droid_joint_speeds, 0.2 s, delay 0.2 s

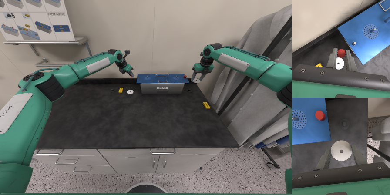R joints 100 43 -95 69 92 -84 21, 758 -365 163, 18 1 -98, 8 -100 0, 54. L joints 93 24 -89 61 94 -60 -7, 841 117 153, 40 -35 -84, -68 -74 -1, 21. Torso joints 585. Base. Head 0 41. Camera 141 -1 534, 75 0 -66, 0 -100 0

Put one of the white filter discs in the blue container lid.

[0.02, -0.33, -0.06, -0.33, 0.04, 0.05, 0.07, 0.53, 0.01, -0.10, 0.00, -0.07, -0.01, 0.00, 0.04, 0.89, -0.002, 0.000, 0.000, 0.00, 0.00, 0.00]
